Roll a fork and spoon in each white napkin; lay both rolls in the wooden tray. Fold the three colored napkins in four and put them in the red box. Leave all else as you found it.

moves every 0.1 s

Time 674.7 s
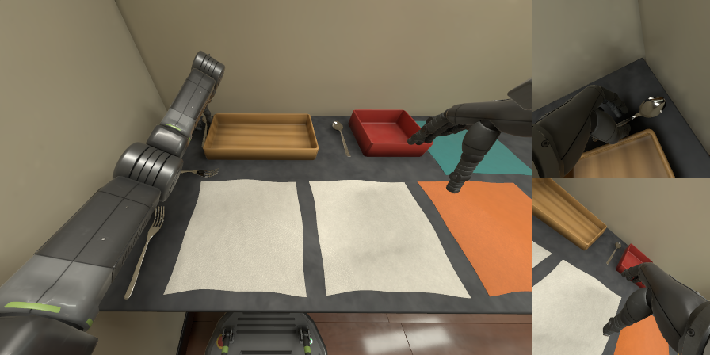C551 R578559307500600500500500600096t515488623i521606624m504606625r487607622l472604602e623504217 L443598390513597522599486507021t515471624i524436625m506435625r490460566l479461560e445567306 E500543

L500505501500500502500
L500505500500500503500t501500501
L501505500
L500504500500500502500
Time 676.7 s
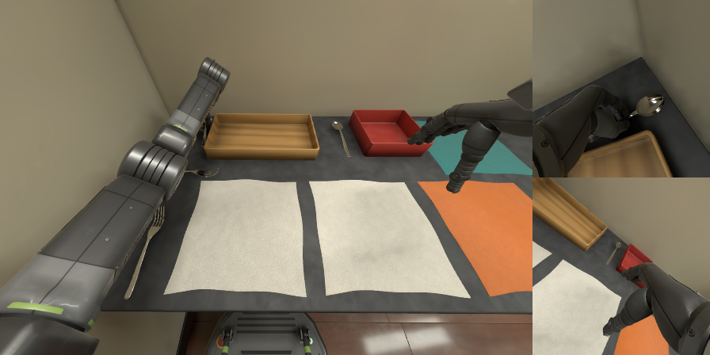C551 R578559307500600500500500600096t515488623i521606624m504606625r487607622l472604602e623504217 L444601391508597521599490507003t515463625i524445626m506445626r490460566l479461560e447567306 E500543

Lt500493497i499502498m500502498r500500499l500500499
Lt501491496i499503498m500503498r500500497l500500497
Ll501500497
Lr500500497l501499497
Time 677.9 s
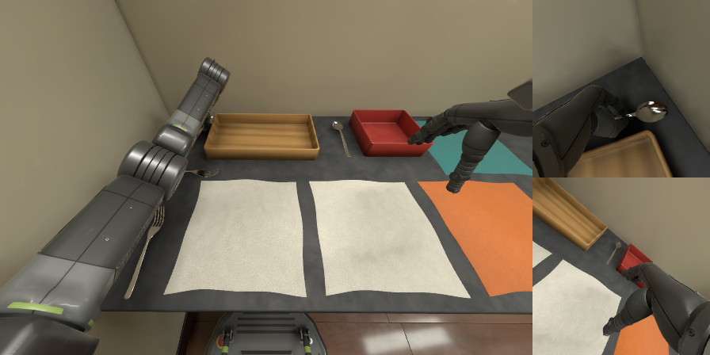C551 R578559307500600500500500600096t515488623i521606624m504606625r487607622l472604602e623504217 L444601391508597521599490507000t515457623i523448624m506449624r490460562l479461556e447567306 E500543

L499499499499501500500t501500500i500500501m500499500r500500501l500500501
L499498499499503501500t500504501i500498500m500497501r500500502
L499498499498504501500t500510501i501492500m500491501l500501503
L499499499498504502500t499515501i500487500m500486501r500500502l500500502
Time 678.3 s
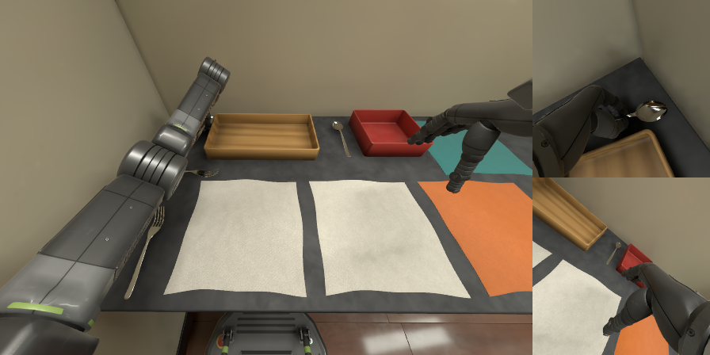C551 R578559307500600500500500600096t515488623i521606624m504606625r487607622l472604602e623504217 L444601390508598519599491504002t515461624i523445625m506444625r490460563l479461557e447566306 E500543

L499498499498504502500i500487501r500500502l500500502
L499498499498504502500i500493500m500493500
L499498500498504501500t500503500r500500502l500500501
L499499500499504501500
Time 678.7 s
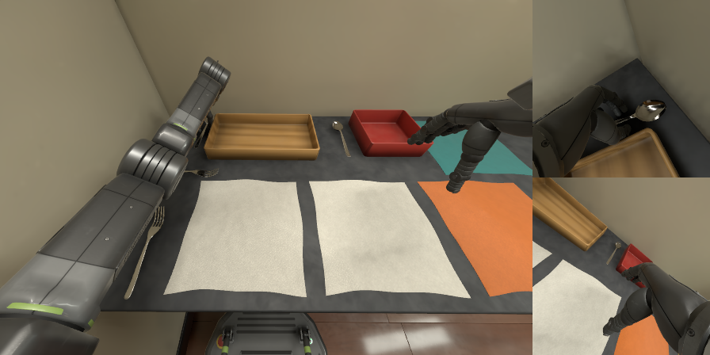C551 R578559307500600500500500600096t515488623i521606624m504606625r487607622l472604602e623504217 L443600390507598517600493500025t515473624i524433625m506433625r491460565l479461559e447566306 E500543

L499499499499505502500
L499499499498505502500
hold
L499498499
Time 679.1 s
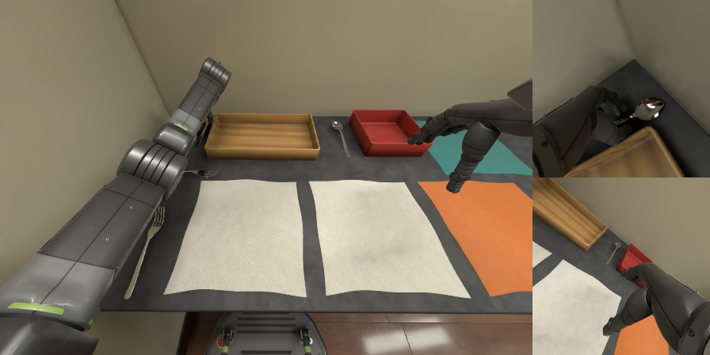C551 R578559307500600500500500600096t515488623i521606624m504606625r487607622l472604602e623504217 L443600391506599513600495494026t515473624i524433625m506432625r491460566l479461559e447566306 E500543

hold
hold
hold
L499499498500502501500
L500498498499503502500
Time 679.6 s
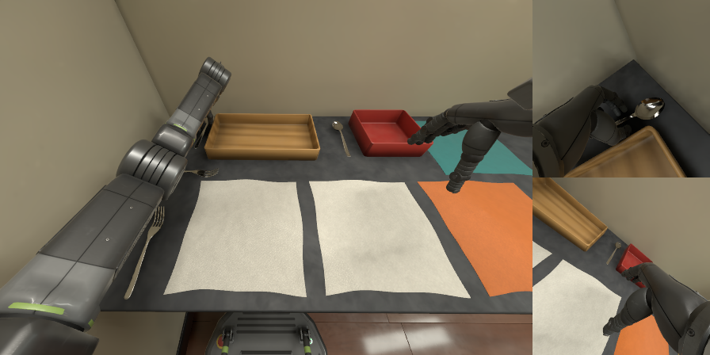C551 R578559307500600500500500600096t515488623i521606624m504606625r487607622l472604602e623504217 L443600390505599513600496492026t515474624i524433625m506432625r491460566l479461559e447566306 E500543

L500498497498503502500
L500498497498503502500
L500498497499504502500
L499498497499503502500
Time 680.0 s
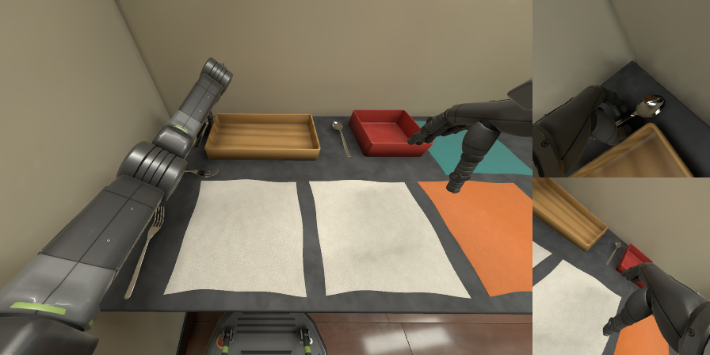C551 R578559307500600500500500600096t515488623i521606624m504606625r487607622l472604602e623504217 L443600390503599511599499488026t515473624i524433625m506432625r491460566l479461559e446567306 E500543

L499498497499502501500
hold
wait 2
Lt500495500i500504500m500505500
hold
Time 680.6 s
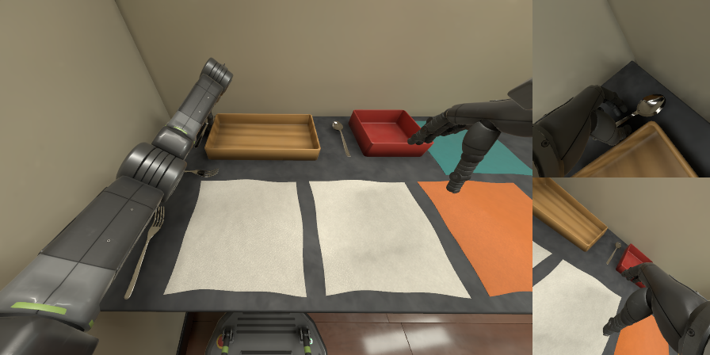C551 R578559307500600500500500600096t515488623i521606624m504606625r487607622l472604602e623504217 L443600389502599510599499486024t515473624i524434625m506434625r491460566l479461559e446568306 E500543

Lt500495500i500504500m500505500
Lt500496500i500504500m500505500
Lt500497500i500504500m500505500
Lt500496500i500504500m500505500
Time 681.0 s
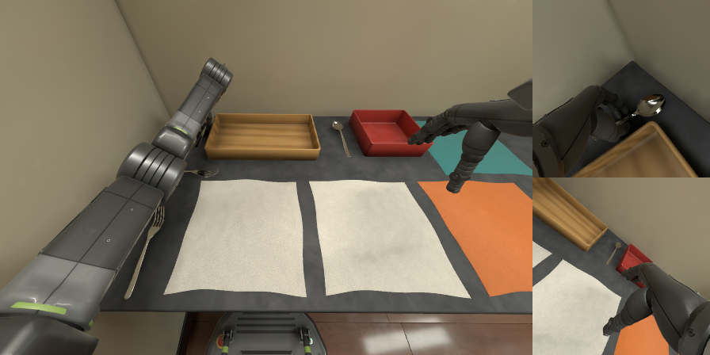C551 R578559307500600500500500600096t515488623i521606624m504606625r487607622l472604602e623504217 L443600389502599510599499486012t515467624i524439625m506441625r491460566l479461559e446568306 E500543

Lt500496500i500504500m500505500
Lt500496500i500504500m500505500
Lt500496500i500504500m500505500
Lt500501500i500504500m500500499
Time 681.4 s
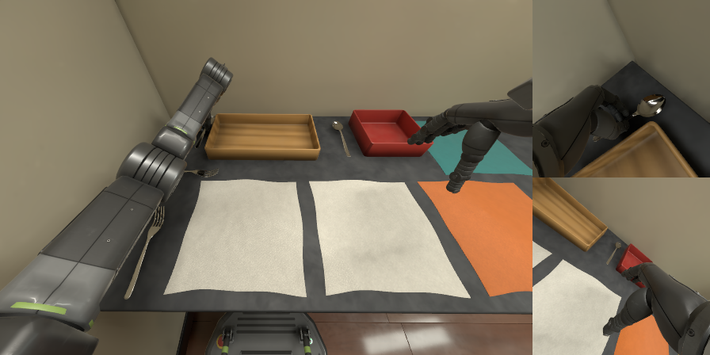C551 R578559307500600500500500600096t515488623i521606624m504606625r487607622l472604602e623504217 L443599389502599510599499486004t515464625i524444625m507445626r491460566l479461559e446568306 E500543

Li500505500m500500499
Lt500497499i500501500m500502499
Lt501492498i499501499m500505499r500500499l500500499
Lt501488496i499502498m499506498r500500497l501500497
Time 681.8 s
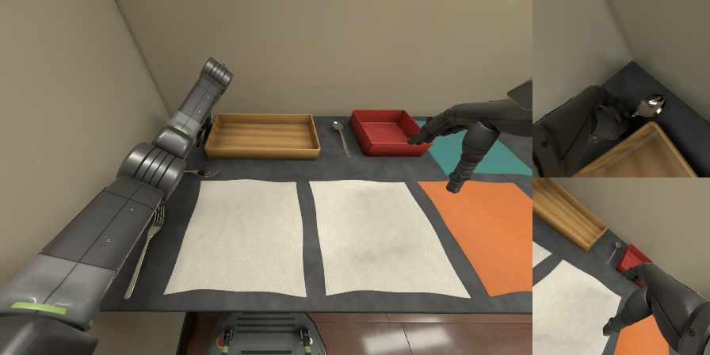C551 R578559307500600500500500600096t515488623i521606624m504606625r487607622l472604602e623504217 L443599389502599510599499486002t515463624i524446625m507446625r491460566l478461559e446568306 E500543

Lt501492498i499502499m499504499
Lm499504498r500500497l501500497
Lr500500497
Ll500499498
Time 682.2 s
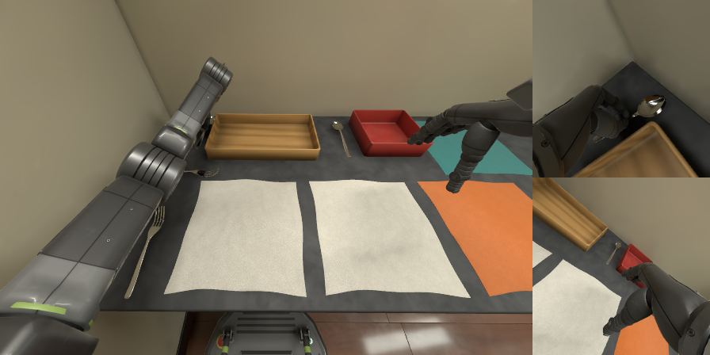C551 R578559307500600500500500600096t515488623i521606624m504606625r487607622l472604602e623504218 L443599389502599510599499486000t515458623i523447625m506448625r491460562l479461556e446567306 E500543

Lr499499498
Ll500499499
hold
Lr500499499
hold
Lr500499499
L497501497
L495501495
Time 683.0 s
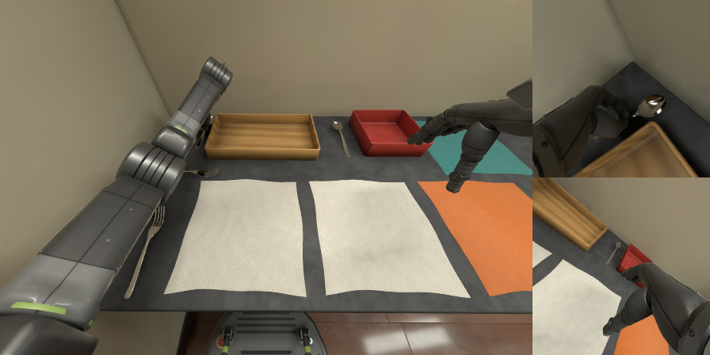C551 R578559307500600500500500600096t515488623i521606624m504606625r487607622l472604602e623504218 L443599389502599510599499486000t515458623i523447625m506448624r490459560l479460554e445568306 E500543

L493501494500499500500
L492502493t500497499
L491502492500498500500t500496498i500502499r500499499l500500499
L490502491t500495498m500503499r500499498l500499498
